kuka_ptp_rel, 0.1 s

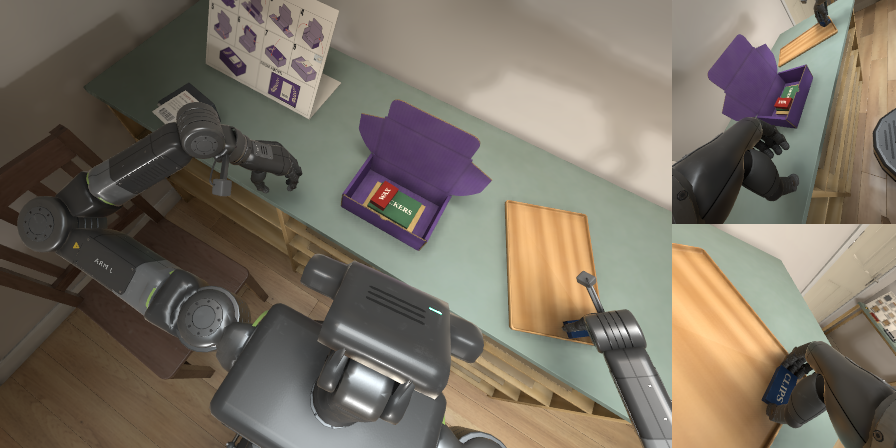R joints 96 85 -91 117 51 -84 89, 448 -480 822, 0 0 -100, 60 -80 0, 55, tips 16 12 125, 21 82 125, 4 82 125, -12 81 122, -28 78 110. L joints 104 91 -69 127 112 -73 -10, 361 299 964, 0 0 -100, -65 76 0, 39, tips 15 -20 124, 21 -74 126, 4 -73 125, -12 -74 121, -27 -77 109. Torso joints 173. Base. Camera 77 39 1602, 38 15 -91, 46 -89 5

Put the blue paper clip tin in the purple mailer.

R: PTP_REL {A1 0.83, A2 0.04, A3 0.98, A4 -0.05, A5 0.98, A6 -1.18, A7 -1.06}
R: GRIP(39.7)
